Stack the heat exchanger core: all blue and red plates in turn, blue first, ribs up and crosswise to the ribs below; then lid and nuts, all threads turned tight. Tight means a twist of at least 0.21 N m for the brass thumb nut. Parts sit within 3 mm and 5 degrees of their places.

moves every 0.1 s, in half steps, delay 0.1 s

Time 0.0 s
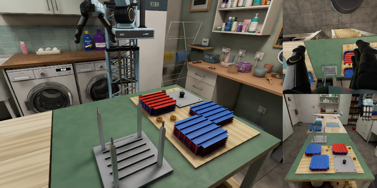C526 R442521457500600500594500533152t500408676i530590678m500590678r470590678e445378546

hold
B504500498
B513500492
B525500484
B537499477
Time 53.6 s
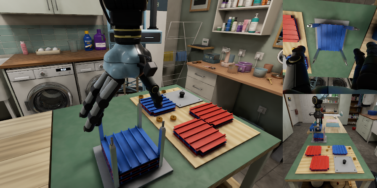C526 R494552337500600499412500452152t500408676i530617663m500591678r470617663e499422434

R605460569502454501500r500505496
R612482574502442501500i500503498r500503498
R613494575502438501500
R613498575503436500500i500501499
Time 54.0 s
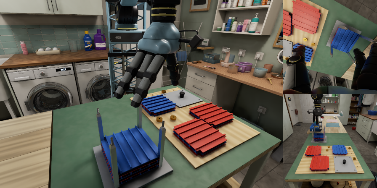C526 R517544352500600499435499424152t500408676i530624657m500591679r470625657e506409445

R615500577501436498500r500500499
R613504575500436500500
R612508574500436500500r500503497
R612516574503436500500r500503497
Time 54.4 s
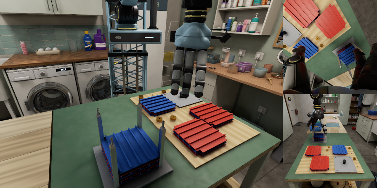C526 R542545369500600499479499402152t500408676i530625657m500591679r470620661e512403453

R609526572503436500500r500503497
R607538571500438500500r500503497
R601554569498444499500r500503497
R595572564501454498500r500503497
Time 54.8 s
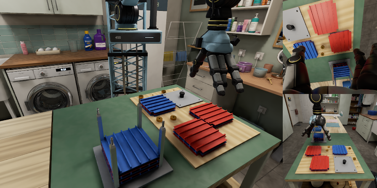C526 R566551384500600499527499404152t500408676i530625657m500591679r470619662e520403457

R579592552501470498500
R562604541501484498500r500506494
R541602528
R521590516498500499500
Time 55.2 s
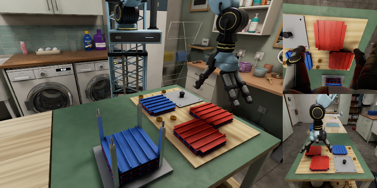C526 R582572395500600500546500411152t500408676i530625657m500591679r470618663e531413453

R506568505
R500546503
R498522499
hold
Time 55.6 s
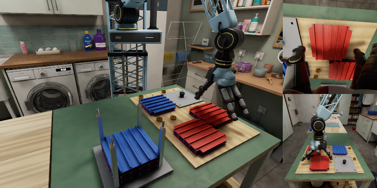C526 R583585396500600500546500411152t500408676i530625657m500591679r470619662e537423449

R498500499
hold
hold
hold
R502512501
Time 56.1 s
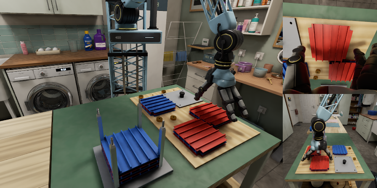C526 R583586396500600499545499411152t500408676i530625657m500591679r470619662e537424449

R502524501
R500532503
R499530502
R499526502
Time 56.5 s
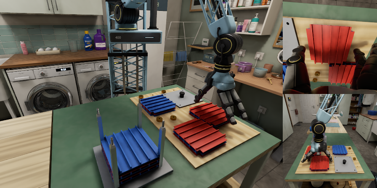C526 R584590396500600499545499411152t500408676i530625657m500591679r470619662e539427448

R500520500
R498512499
R498504499
hold
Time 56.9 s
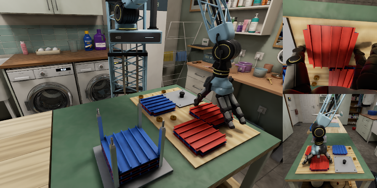C526 R584595396500600499545499411152t500408676i530625657m500591679r470619662e540430446

hold
Rt500503500m500497500
Rt500505500m500495500
hold
Rt500504499m500497499
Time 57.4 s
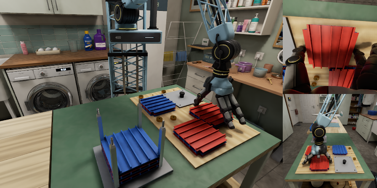C526 R584595396500600499545499411152t500411676i530625657m500587679r470619662e540430446

Rt500504499m500497499
Rt500501500m500501500
Rt500503502i500498502m500493503r500505496
R500498500t500508504i500493506m500484505r500501499
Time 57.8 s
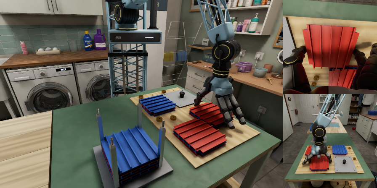C526 R584595396500600499545499411147t500414675i530625657m500585678r470619662e540430446

R499494502t500512504i500493506m500479505r500496503
R499488502i500492506r500492506
R500472500t500512503i500492506r500494505
R498452499i500492506r500497502
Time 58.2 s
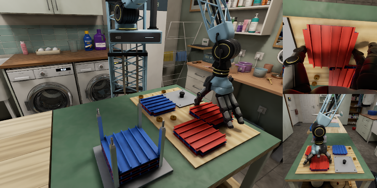C526 R584593396500600499545499411145t500414677i530618663m500583679r470613667e539429447

R491422496i500492505r500499501
R483398490i500492505
R468386479i500492505r500497502
R453388470i500492505r500498501
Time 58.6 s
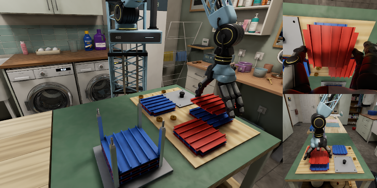C526 R582578395501600499545498411145t500415677i530608670m500583679r470609669e534419451

R435400456i500492504
R421414448r500498501
R410432440r500496502
R402448434i500496501
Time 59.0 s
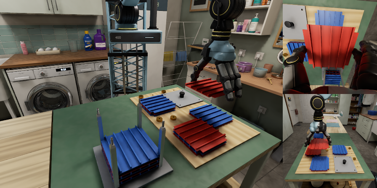C526 R571558388501600499546498411145t500415676i530599675m500583679r470607671e521406455

R397462430i500497501r500496502
R395472431r500496502
R395482431502500501500
R393490429r500496502
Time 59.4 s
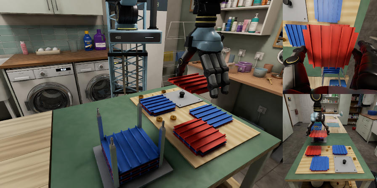C526 R550548374501600499546499411145t500415676i530595676m500583679r470602673e507403451

R393498429
R393500429
R393498429r500498501
R393500429
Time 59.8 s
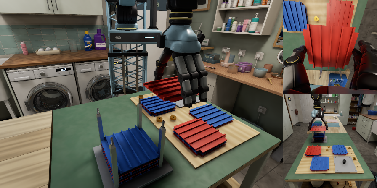C526 R523546357500600500546500411145t500415677i530595676m500583679r470598675e494407444

R395502431500500500500
R398508433
R411512443
R428518453
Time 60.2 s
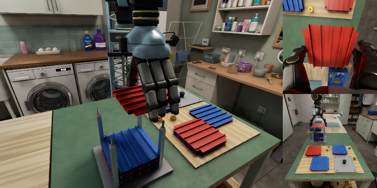C526 R500546342500600501546500411145t500415677i530595676m500583679r470597676e483414437

R456522469
R476524485
R492516497
hold
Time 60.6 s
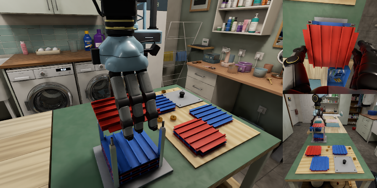C526 R489551334500600501546500411145t500415677i530595676m500583679r470597676e477421432

R502500501
hold
hold
hold
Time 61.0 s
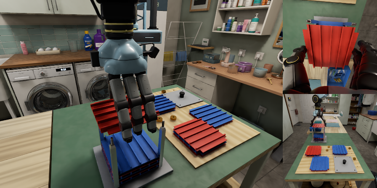C526 R489552334500600500546500411145t500415677i530595676m500583679r470597676e477422432

hold
hold
hold
R501500498
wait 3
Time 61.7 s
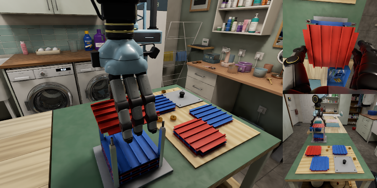C526 R489552334500600500546500411145t500415677i530595676m500583679r470597676e477422432

R510508507
R517518510
R517528508
R508536503
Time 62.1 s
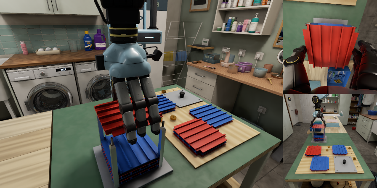C526 R492555335500600500546500411145t500415677i530595676m500583679r470597676e479422431

R500540503
R499542502
R502556501
R500572500
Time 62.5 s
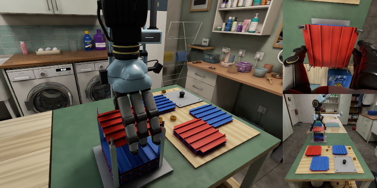C526 R492564336500600500546500411145t500415677i530595676m500583679r470597676e479426429

R500578500
R500572500
R500554500
R500536500
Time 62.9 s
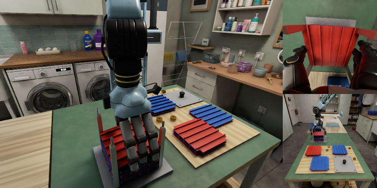C526 R492579336500600501546501411145t500415677i530594676m500583679r470597676e480436424

R500518500
R500506500
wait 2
Rt500506502m500491502
R500500500t500501500m500500501
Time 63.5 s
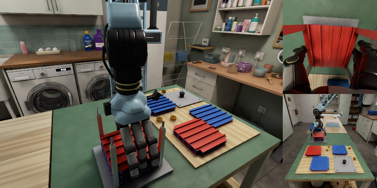C526 R492583336500600500546500411145t500414676i530594676m500583679r470597676e480439423

R500498500t500499500m500501500
R500494500
R500476500t500499500m500500501
R500452500m500501500
R500420500t500496500i500504498m500503500r500504498
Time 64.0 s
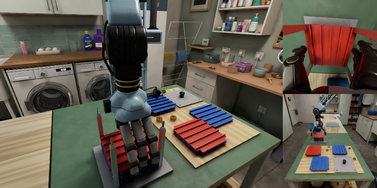C526 R492580336500600500546500411149t500413676i530594676m500585680r470597676e480438423

R499394502t500496500i500515492m500504499r500515491
R501378506t500496500i500517491m500504499r500520487
R505378516i500520487r500519487
R519402552i500516489m500502499r500514490
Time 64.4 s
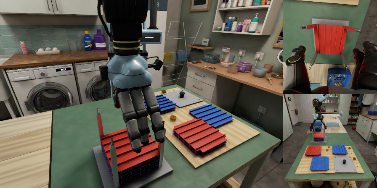C526 R492557337500600499546499411152t500408676i530609668m500589679r470612666e479424430

R534432588i500511492r500508493
R543462612i500506495r500504496
R545482619
R544498621i500502498
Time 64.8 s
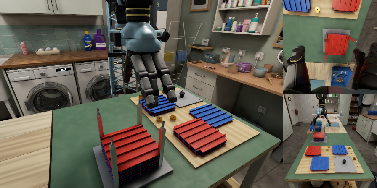C526 R499544353500600499546499411152t500407676i530623659m500590678r470623658e482405444

R546506622r500501499
R545514624
R546520622
R544530618501500498500
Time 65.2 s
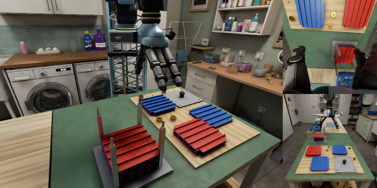C526 R509546382500600499546499411152t500407676i530624657m500590678r470624657e487393457

R542542614
R538558606
R535574596
R530590580
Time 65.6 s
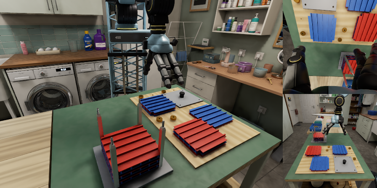C526 R518555404501600499546499411152t500407676i530624657m500590678r470624657e494389464

R521600561
R513598540500500500500
R506586522
R503562510
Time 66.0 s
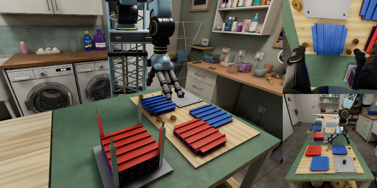C526 R523578418501600499546499411152t500407676i530624657m500590678r470624657e504398455

R500540503
R500520500
R500506500
R500500500
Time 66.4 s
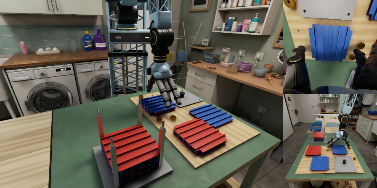C526 R523586419501600499546499411152t500407676i530624657m500590678r470624657e508406449

hold
R500500500
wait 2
R500512500
R498526499500502500500
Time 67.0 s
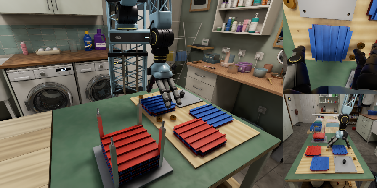C526 R523586419501600499546499411152t500407676i530624657m500590678r470624657e508406449

R498532499
R500530500
R499526502
R499522502
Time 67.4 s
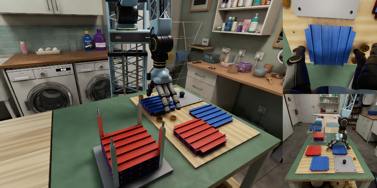C526 R523593419501600499545499411152t500407676i530624657m500590678r470624657e510411445

hold
hold
hold
hold
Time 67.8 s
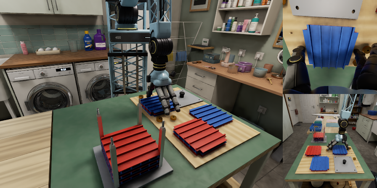C526 R523595419501600499545499411152t500407676i530624657m500590678r470624657e510413444

R500502500t500502500m500498500
Rt500505500m500495500
Rm500495500
Rt500504500m500495500
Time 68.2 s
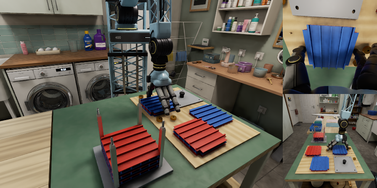C526 R523595419501600499545499411152t500411676i530624657m500586678r470624657e511413443

R498498499t500504499m500495500
Rt500501500m500499500
Rt500503502i500498502m500493503r500499502
Rt500508503i500493506m500485504r500496504
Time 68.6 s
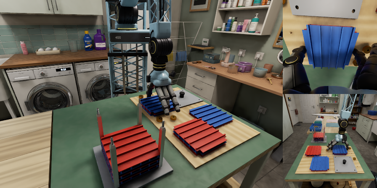C526 R523595419501600499545499411147t500413676i530624657m500584678r470624657e510413444

R500494500t500512504m500479505r500493506
R500488500t500512504i500492506m500481504r500493506
R499470502t500513503i500492506m500481503r500492506
R499448502i500492506r500492506
